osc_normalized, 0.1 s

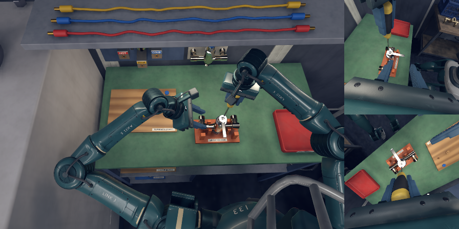R 479 92 316, -1 -1 -100, 16 99 -1, 29. L 390 189 305, 15 -72 -68, -98 -21 0, 46. Base. Camera 88 240 994, 40 7 -91, 19 -98 1

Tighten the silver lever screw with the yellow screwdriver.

[-0.025, 0.002, -0.009, -0.001, 0.002, 0.060, 1.00, 0.000, 0.000, 0.000, 0.000, 0.000, 0.000, 0.17, 0.000, 0.000, 0.000]
